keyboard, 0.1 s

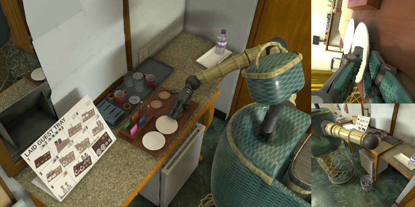R 99 1381 1171, -51 34 -79, 19 94 28, 13. Base. Camera 2178, 0 74 68, 100 0 0

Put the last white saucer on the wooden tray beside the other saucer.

> d2 w2
